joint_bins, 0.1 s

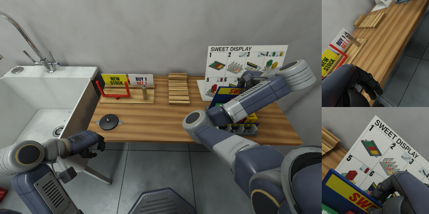R joints -2 55 59 103 -16 -100 -54, 483 -443 184, 12 -4 -99, 97 -19 13, 0, tips 15 40 124, 24 54 125, 6 54 125, -10 43 56, -22 42 51. L joints 31 2 -8 133 36 -112 -42, 331 200 102, 0 0 -100, -77 64 0, 14, tips 15 -32 124, 24 -61 126, 7 -60 125, -10 -40 66, -22 -40 59. Torso joints 540. Base. Camera 106 -12 615, 61 -10 -78, -16 -99 0

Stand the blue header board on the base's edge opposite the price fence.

127 126 130 128 129 130 128 0 128 128 128 128 128 128 128 128 128 128 128 128 128 128 128 128 129 128 128 128 127 129 36 128 128 128 128 128 128 128 128 128 128 128 128 128 128 128 127 128 128 128
